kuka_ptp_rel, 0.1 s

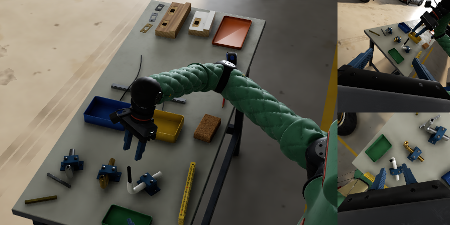R joints 77 54 -51 122 -87 102 16, 656 -224 196, 19 21 -96, 76 -64 1, 44. L joints 53 41 -21 129 -93 75 14, 647 118 262, 36 -81 -46, -87 -47 17, 110. Torso joints 513. Camera 374 901 1425, 11 -72 -68, -99 -15 0

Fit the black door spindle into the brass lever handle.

R: PTP_REL {A1 0.63, A2 -0.02, A3 -0.94, A4 -0.10, A5 0.04, A6 -0.54, A7 0.12}
L: PTP_REL {A1 0.09, A2 -0.01, A3 0.01, A4 -0.02, A5 0.03, A6 0.04, A7 0.05}
